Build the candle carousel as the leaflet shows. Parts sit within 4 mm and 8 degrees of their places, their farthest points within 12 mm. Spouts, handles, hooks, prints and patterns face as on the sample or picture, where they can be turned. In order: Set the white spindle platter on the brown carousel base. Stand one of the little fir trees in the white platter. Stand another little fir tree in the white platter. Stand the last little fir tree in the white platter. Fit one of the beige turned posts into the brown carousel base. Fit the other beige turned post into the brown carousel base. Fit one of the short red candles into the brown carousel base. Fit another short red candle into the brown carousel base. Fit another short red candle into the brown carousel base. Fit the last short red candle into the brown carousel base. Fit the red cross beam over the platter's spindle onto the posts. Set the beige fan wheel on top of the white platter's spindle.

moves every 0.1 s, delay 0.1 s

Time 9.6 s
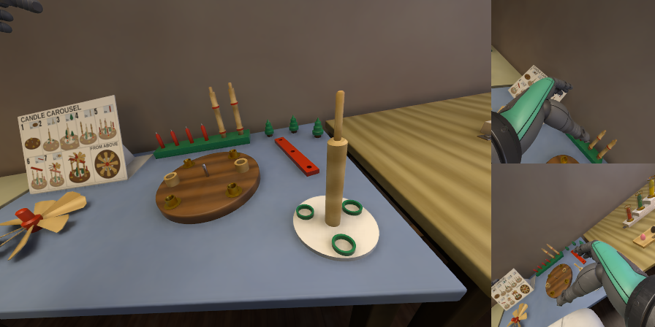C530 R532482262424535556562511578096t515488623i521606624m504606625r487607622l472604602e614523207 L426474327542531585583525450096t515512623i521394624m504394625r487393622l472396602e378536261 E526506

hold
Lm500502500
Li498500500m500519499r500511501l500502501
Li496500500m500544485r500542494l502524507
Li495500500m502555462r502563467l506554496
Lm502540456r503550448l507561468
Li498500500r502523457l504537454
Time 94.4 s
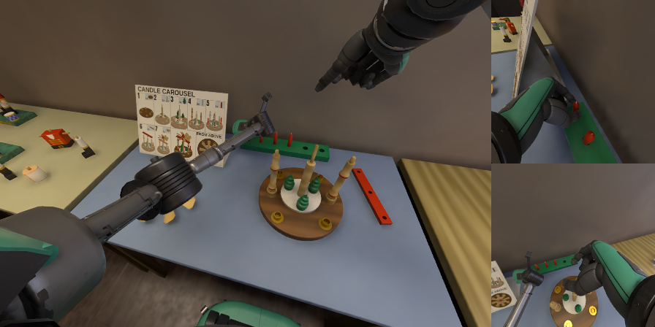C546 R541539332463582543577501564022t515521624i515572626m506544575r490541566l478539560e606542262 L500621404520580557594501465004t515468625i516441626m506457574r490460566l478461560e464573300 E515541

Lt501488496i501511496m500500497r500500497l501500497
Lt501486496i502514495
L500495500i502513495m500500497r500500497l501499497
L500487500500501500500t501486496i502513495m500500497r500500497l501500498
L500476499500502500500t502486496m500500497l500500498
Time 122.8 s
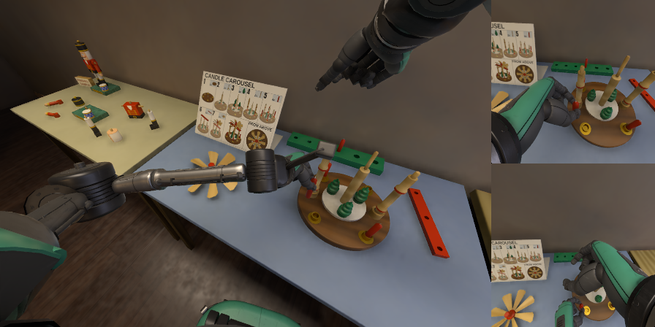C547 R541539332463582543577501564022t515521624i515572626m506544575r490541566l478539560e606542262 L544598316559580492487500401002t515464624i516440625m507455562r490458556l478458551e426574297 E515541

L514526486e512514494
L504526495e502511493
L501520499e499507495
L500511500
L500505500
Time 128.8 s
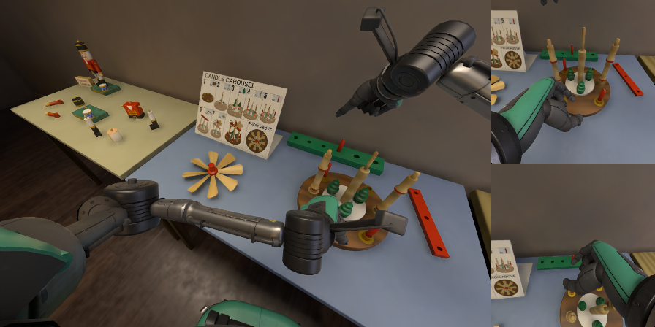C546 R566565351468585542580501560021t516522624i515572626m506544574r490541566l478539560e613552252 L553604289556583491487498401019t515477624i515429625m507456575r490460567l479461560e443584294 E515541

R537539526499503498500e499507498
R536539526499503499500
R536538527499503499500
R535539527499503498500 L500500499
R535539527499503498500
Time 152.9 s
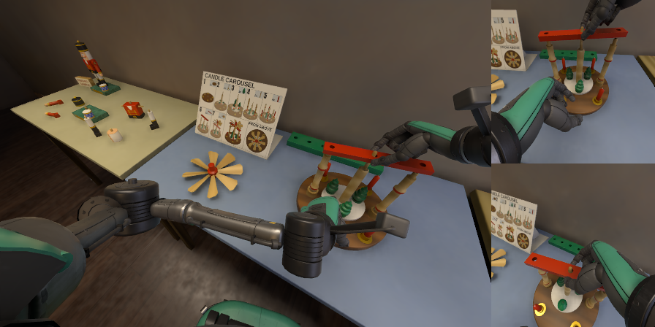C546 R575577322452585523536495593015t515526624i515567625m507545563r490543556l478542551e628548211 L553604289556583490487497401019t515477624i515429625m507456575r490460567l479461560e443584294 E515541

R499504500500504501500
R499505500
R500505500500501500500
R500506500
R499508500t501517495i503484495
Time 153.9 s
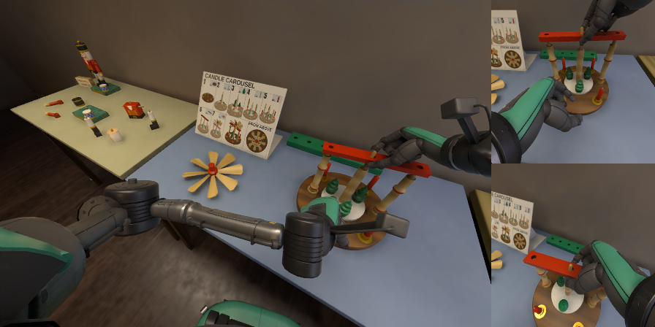C546 R575581322453584525539495592015t516526624i515567625m507545563r490543556l478542551e628550212 L553604289556583490487497401019t515477624i515429625m507456575r490460567l479461560e443584294 E515541

R499512500
R499507500i501475489
R498508499
R498510499t504523491
R498512499
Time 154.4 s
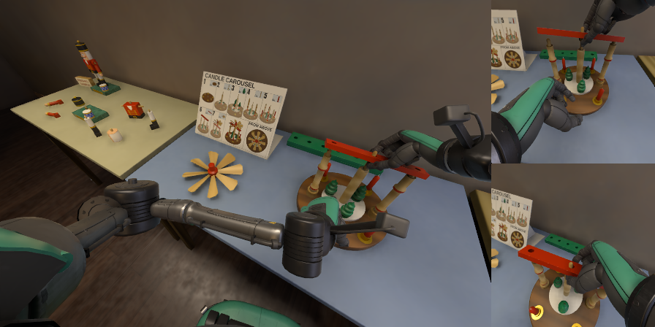C546 R576583323455586526539493592005t515533622i516561624m507545563r489543556l478542551e627550212 L553604289556583490487497401019t515477624i515429625m507456575r490460567l479461560e443584294 E515541

R498513498
R498513498t503524491
hold
R501500501500500500500
hold
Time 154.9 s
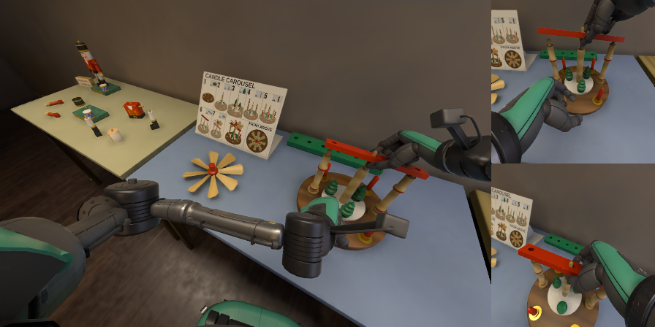C546 R576583323457586526539492592004t515534622i516560624m507545562r489543555l478542551e628551212 L553604289556582490487497401019t515477624i515429625m507456575r490460567l479461560e444584294 E515541

hold
hold
hold
hold
hold
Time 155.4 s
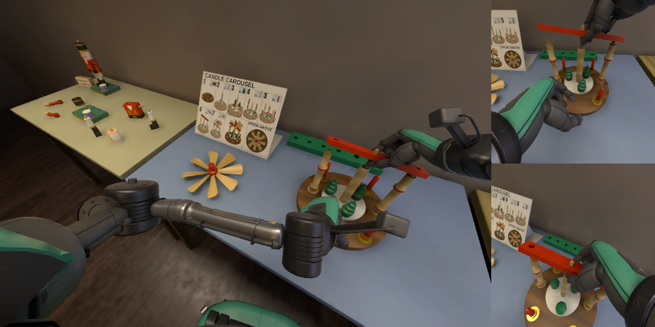C546 R576583323459587526538491592001t516536622i516560623m507545562r490543556l478542551e627551212 L553604289556583490487497401019t515477624i515429625m507456575r490460567l479461560e443584294 E515541

R500500500500500500500
hold
Rt502520492
hold
Rt501514495i503484494
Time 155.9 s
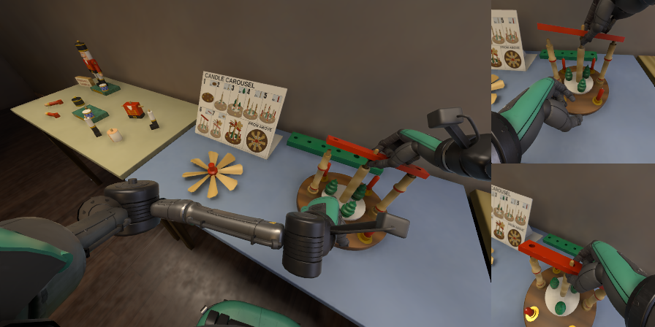C547 R576583323459588526538490592001t516536622i516560623m507545562r490543556l478542551e627551212 L553604289556583490487497401019t515477624i515429625m507456575r490460567l479461560e443584294 E515541

Rt501504499i501495499
Rt500499500i500501500r500500499
Rt500499500r500500499
Rt500499500i500501500r500500501
Rt500499500i500502500r500500501
Rt500493500i500507500m500499502r500499502l500499501
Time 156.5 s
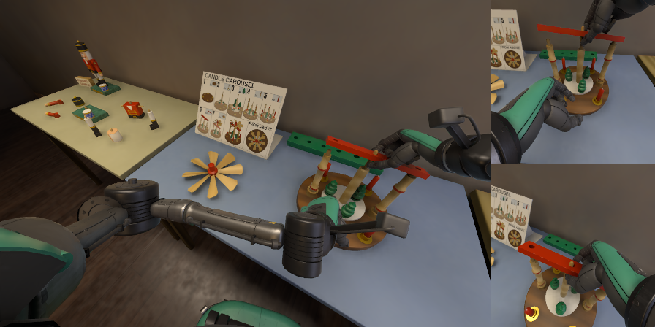C546 R576583323459587526538490592006t516533622i516562624m507545563r490543556l478542551e627551212 L553604289556583490487497401019t515477624i515429625m507456575r490460567l479461560e443584294 E515541

Rt499482502i499516501m500499506r500498504l500499504
Rt500480502i499516501r500499504l500499503
Rt500488501i500509501m500500506r500500504l501499505
Rt500496500i500502500m500500506r500500504
Rr500500503l500500503
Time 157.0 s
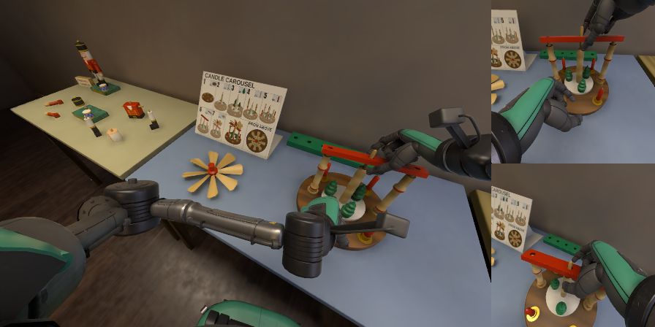C546 R576583323458587526538491592033t515514624i515579625m507544569r490542561l478540555e627551212 L553604289556583490487497401019t515477624i515429625m507456575r490460567l479461560e443584294 E515541

Rm500500503r500500502l500500502
Rr500500502
hold
Rr500499501l501500501
Rr500499501
hold
Rr500499501l500499501
hold
R500499500
R498497499500500502500
R497494498
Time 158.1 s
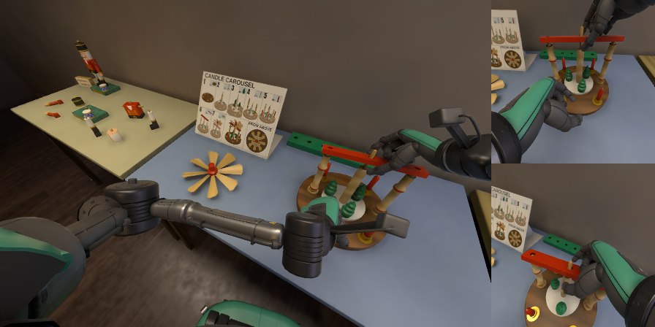C546 R576583323458587526538491592033t515514624i515579625m507544574r490540566l478539560e627550212 L553604289556583490487497401019t515477624i515429625m507456575r490460567l479461560e443584294 E515541

R497493498500500502500
R498493499
hold
hold
R500499500
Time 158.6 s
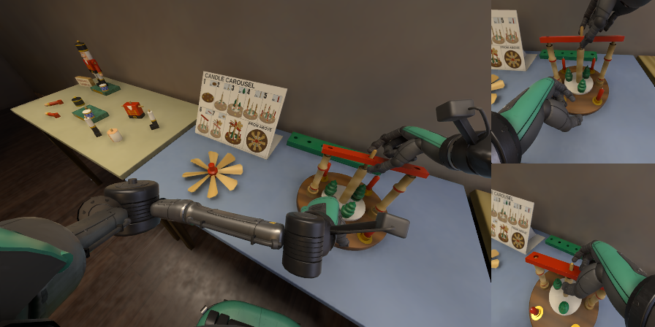C546 R575580322456586526539492592033t515514624i515579625m507544574r490540566l478539560e627550212 L553604289556583490487497401019t515477624i515429625m507456575r490460567l479461560e443584294 E515541

hold
hold
R502496500497501500500t500505500i500495500
R505491500492501499500
R508488500492501499500t500505500
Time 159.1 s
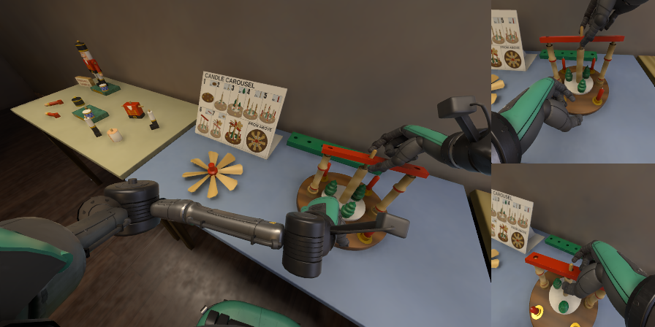C546 R575579322456587524539494592029t515516624i515576625m507544574r490540566l478539560e627550212 L553604289556583490487497401019t515477624i515429625m507456575r490460567l479461560e443584294 E515541

R508490499t500504500i500496500
R507495498t500503500i500496500
R505498497t500503500i500496500
R503500498t500503500i500496500
Rt500503500i500496500
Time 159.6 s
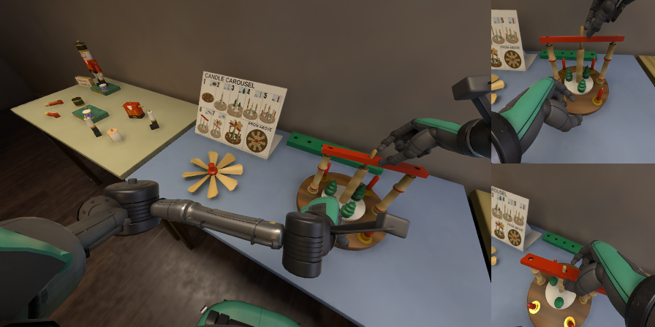C546 R579576321457588520540499592021t515521624i515570625m507544574r490540566l478539560e627549213 L553604289556583490487497401019t515477624i515429625m507456575r490460567l479461560e443584294 E515541

Rt500503500i500496500
R500500500t500503500i500496500
Rt500503500i500496500
Rt500504500i500496500
Ri500496500
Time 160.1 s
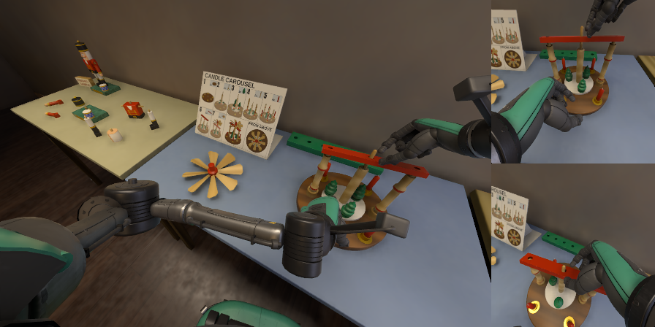C546 R579576321457588520540499592013t515526624i515564625m507544574r490540566l478539560e627549213 L553604289556583490487497401019t515477624i515429625m507456575r490460567l479461560e443584294 E515541

Rt499504500i500496500
Rt499504500i500495500
Rt500504500i501495500
Rt500504500i500495500
Rt500504500i500495500
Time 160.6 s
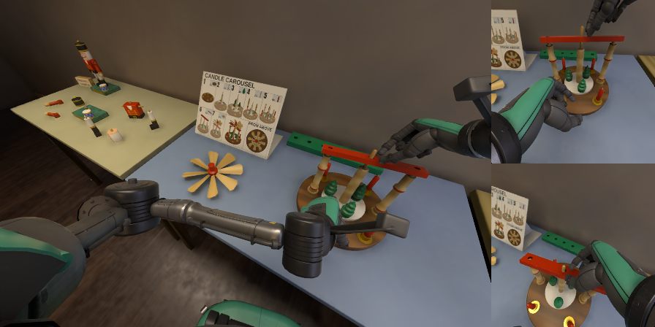C546 R579576321457588520540499592004t515532624i516558625m507544574r490540566l478539560e627549213 L553604289556583490487497401019t515477624i515429625m507456575r490460567l479461560e443584294 E515541

Rt500504500i501495500
Rt500504500i501495499
R500500500t500504500
R500501501t500504500i500498500
R500503501t500504500
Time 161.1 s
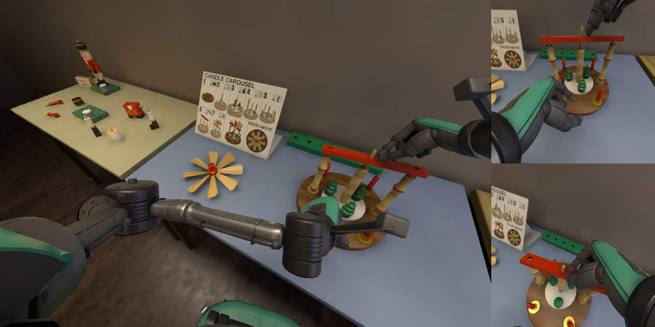C546 R579576321457588520540499592000t515537624i517551625m507544574r490540566l478539560e627549213 L553604289556583490487497401019t515477624i515429625m507456575r490460567l479461560e443584294 E515541

R499504500t500504500
R499505499
R499505498500502501500t500505498i501494498m500500499r500500498l501501498
R499505498500503501500m500500497r500500497l501500497
R499505498500503500500r500500497l501500497
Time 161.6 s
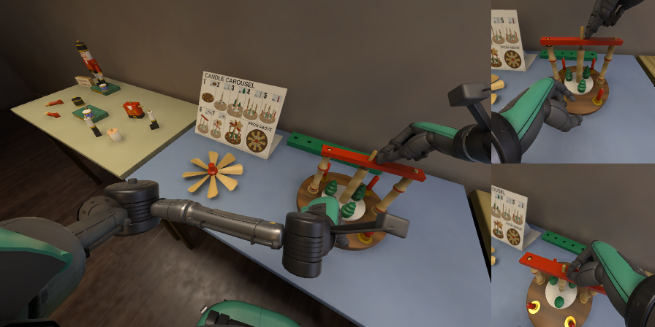C546 R579579321457588520541499591000t515540624i517551625m507544573r490540565l479539559e627549213 L553604289556583490487497401019t515477624i515429625m507456575r490460567l479461560e443584294 E515541

R499506499m500500497r500500497l500500498
R500506499m500500497r500501498l500501498
R500507500t501513496i503487495r500501498
R500509500t502522490i505477489m500500498r500501498l500501498
R500510500t502527487i504472485m500500497r500500497l500501498
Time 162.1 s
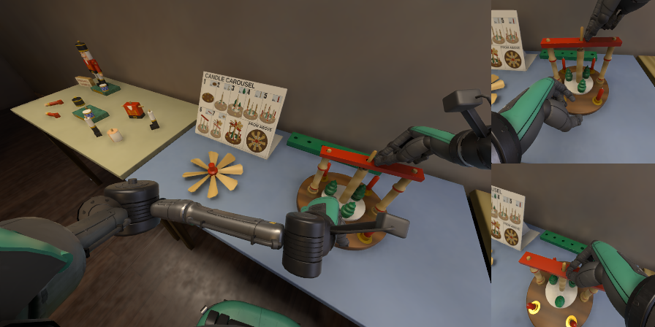C546 R579580321457588522543499590000t517541624i519550625m507544569r490541561l479540556e628549212 L553604289556583490487497401019t515477624i515429625m507456575r490460567l479461560e443584294 E515541

R500511501t502527487m500500497r500500497l500501498
R500513501m500500497l500501498
R500515501i505472485m500500497r500501498l500501498
R500517501m500501498r500501498l500501498
R500519501m500501498
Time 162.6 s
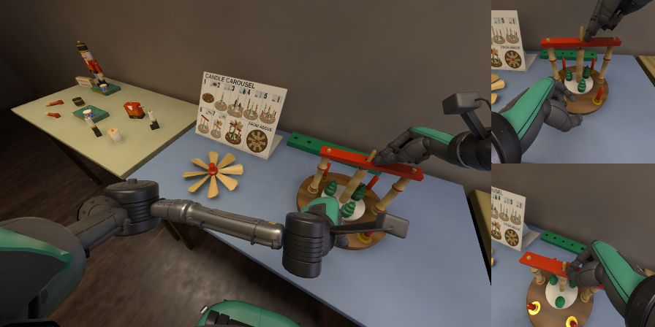C546 R579580321457587523543498590000t517542623i517551625m507544564r490541558l478542552e628549212 L553604289556583490487498401019t515477624i515429625m507456575r490460567l479461560e444584295 E515541

R500522501r500501499
R500523501
R502502503499500500500r499501499
R501502502498500500500t501525488
hold
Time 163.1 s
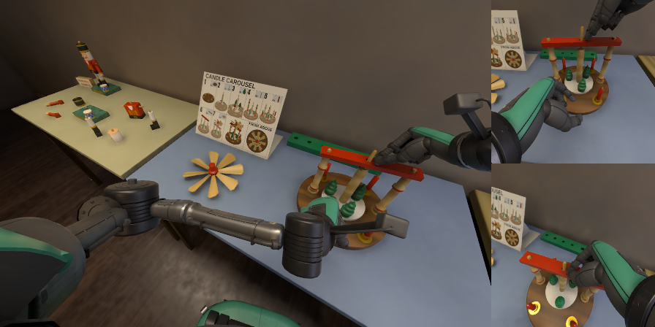C546 R579580321457588523543498590000t516542623i517550625m507545563r490543556l478542551e628549212 L553604289556583490487497401019t515477624i515429625m507456575r490460567l479461560e444584294 E515541

hold
hold
hold
R499505499498500500500
R499506497t503521490i505475487m500501499r500501499l500500499
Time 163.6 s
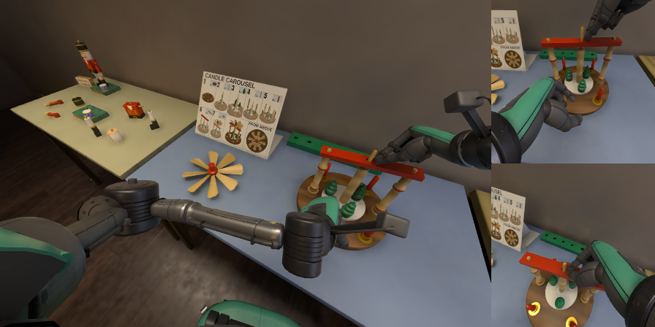C546 R579580321457588522543498590000t515543623i517551626m507545563r489543556l478542551e628549212 L553603289556583490487497401019t515477624i515429625m507456575r490460567l479461560e443584294 E515541

R498507497t501512495i503484493m500501497r500501498l500501498
R498507496t502520491i505475488m500500499r500501499l500500499
Rt503524488i506472485
R499507498m500500502r500500501l501499501
hold
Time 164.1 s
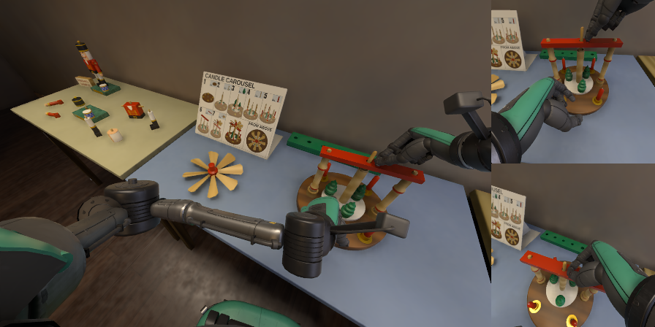C546 R578580320457588522543498590000t515543623i517551626m507545562r490543555l478542550e628549211 L553604289556583490487497401019t515477624i515429625m507456575r490460567l479461560e443584294 E515541

R499507499i506471485m500500501
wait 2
R499502499
R500496499 L499501501t500503500i500497500
R503489498 L492501505500498500500t500505500i500495500
R507482497500501500500t504524489i506472485 L483501511500495500500i500496500
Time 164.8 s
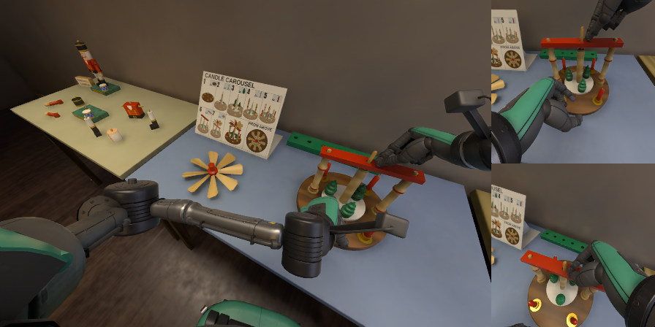C547 R578579319457588521543500590000t514543623i517551625m507545562r490543556l478542551e627549211 L552604289556583490487497401021t515478624i515428625m507456575r490460567l479461560e443584294 E515541

R512476495500502501500t503515494i503483492m500499503r500499502l500499501 L470501518500490500500
R517474495501504502500t502496499i500504499m500498507r500499503l501498505 L460502524500486500500e467496495
R529481501501505502500t501484501i499512499m500499507r500498508l501497506 L455503527500484500500e462494494
R538492507501506502500t500482501i497518500m500499508r500499505l501499505 L454504528501483500500e462492493
R546502513501507503500i498515501 L453504529501483500500e463492491
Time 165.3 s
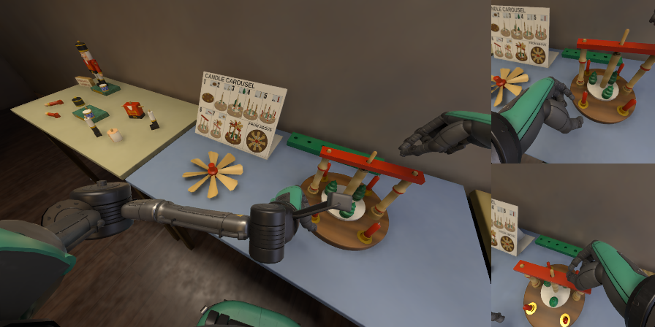C546 R588569319457587524548500588002t515534623i517557624m507544569r490541561l479539556e628544207 L535605300557582502507497400026t515481624i515425625m507456575r490460567l479461560e430583292 E515541

R550507516502507503500r500500502l500500502 L453504529501483500500e464491490
R551509517502507503500 L453503529500483500500e466489489
R549508516502508503500r500500502l500500502 L454503529500483500500e469487488
R546507515502508503500r500500502 L454503529500482500500e471486488
R541507513502507502500 L453504529501482501500e473485489
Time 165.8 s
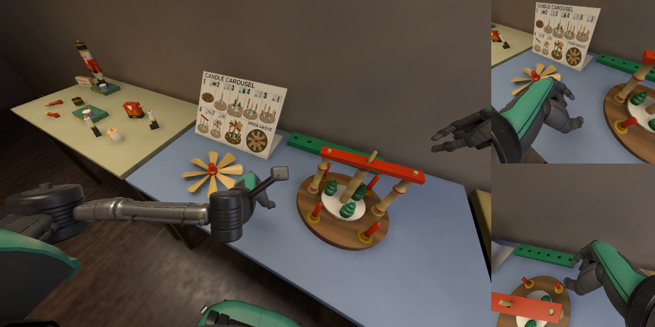C546 R612572327455583532559500581017t515524624i515569625m507543574r490541565l478539559e628544206 L511606316554582519536498407026t515481624i515425625m507456575r490460567l479461560e411577286 E515541

R530506510r500499501 L453504529501483501500
R520504507501503500500 L454503529501483500500
R510501504 L454503529501483500500
L454503529500483500500
L453503529500483501500e484484492
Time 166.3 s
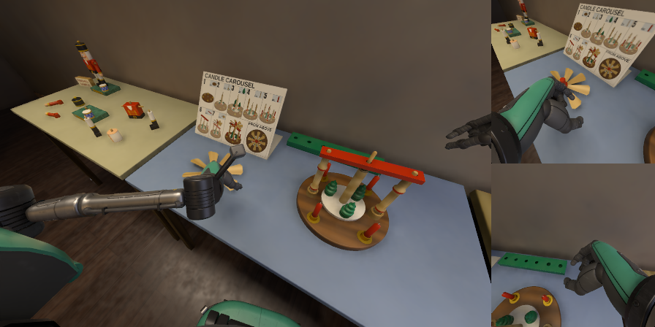C546 R624575331456582536563500577017t515524624i515569625m507543574r490540566l478539559e628546209 L487608331546582536562499422026t515481624i515425625m507456575r490460567l479461560e398570280 E515541

L454503529501483501500e487485494
L455505531501483501500e490488495
L459508531500483500500e495493497
L471513528500485500500
L485518524501488501500
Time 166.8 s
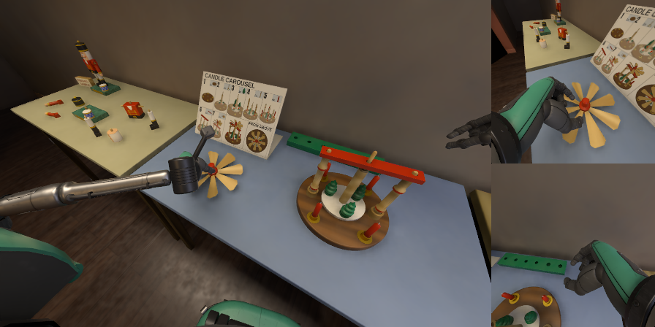C546 R624574331456582536563500577017t515524624i515569625m507543574r490540566l478539559e628546209 L465611347533582547582499443026t515481624i515425625m507456575r490460567l479461560e392563277 E515541

L497519517500492501500
L503515511500495500500
L503509505
hold
L500501500
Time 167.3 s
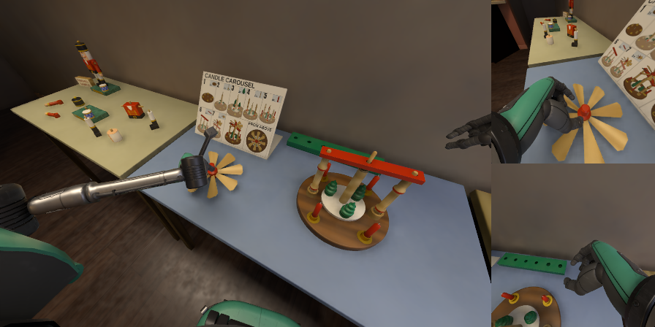C546 R624575331456582536563500577017t515524624i515569625m507543574r490540566l478539559e628546209 L463618353528582551588500452026t515481624i515425625m507456575r490460567l479461560e397569279 E515541

hold
hold
hold
L503507505500499500500t500495500i500505500
L505514509501499500500
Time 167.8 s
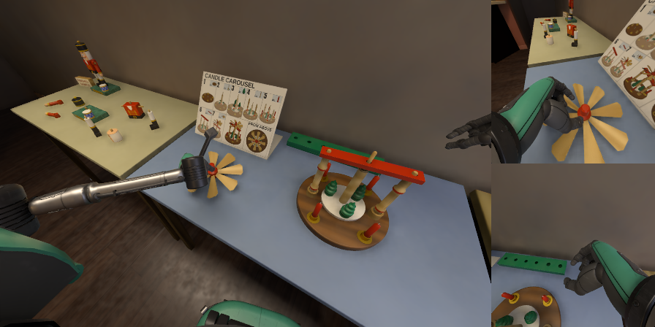C546 R624574331456582536563500577017t515524624i515569625m507543574r490540566l478539559e628546209 L463618354528581551588500452026t515481624i515425625m507456575r490460567l479461560e397569279 E515541

L507518511t500495500i500505500m499500500
L506517511t500496500i500505500
L505514509t500497500i500505500
L504509506t500497500i500505500
L502504503t500496500i500506500
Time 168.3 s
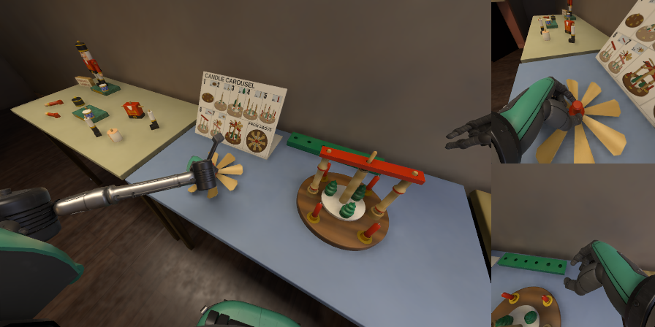C546 R624574331456582536563500577017t515524624i515569625m507543574r490540566l478539559e628546209 L466627359527581552588500453015t515474624i515433626m506456575r490460567l479461560e402574281 E515541

Li500506500
Lt500496500i501506500
Lt500498500i501504499
Lt500492498i501508497m500500498r500500498l500500498
Lt501487496i502513495m500500497r500500497l501500497
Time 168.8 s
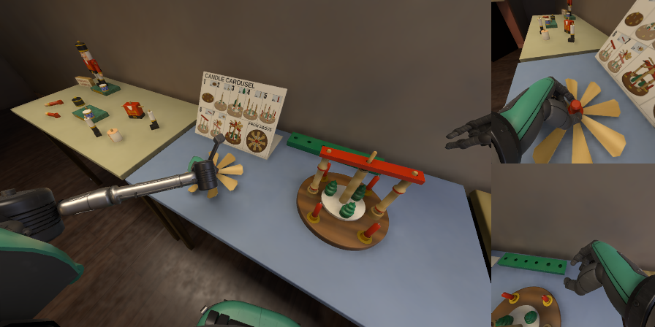C546 R624574331456582536563500577017t515524624i515569625m507543574r490540566l478539559e628546209 L466627359527581552588500453011t515473625i516438626m506456575r490460567l479461560e403575282 E515541

Lt501485495i502513495m500500497
L499495500500501500500t501485496i502514496m500500497r500500497l501499497
L499485500500502500500m500500497r500500497
L504473498500504500500m500500497l500500498e493487503
L513462496500508500500i502514495m500500497r499500497l500500498
